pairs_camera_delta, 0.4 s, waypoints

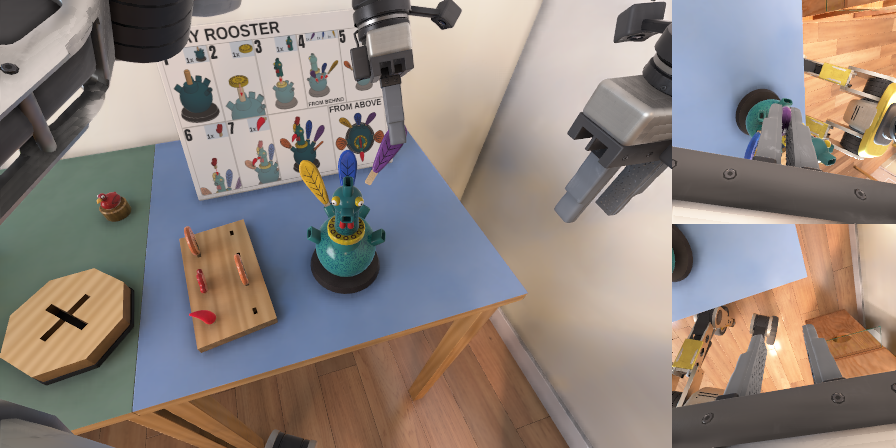R 251 -20 324, 0 64 77, 98 -16 13, 37. L 83 -121 449, 19 93 31, -7 33 -94, 6. Base. Head 13 50. Camera 467, 0 -64 -77

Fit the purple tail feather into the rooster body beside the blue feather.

R: position x=+0 y=+0 z=+0 | L: position x=+5 y=+22 z=+34 rotation rx=-0.2 ry=-3.4 rz=-1.2 grip=-6 | base forward=+0 left=+0 turn_left=+0.0
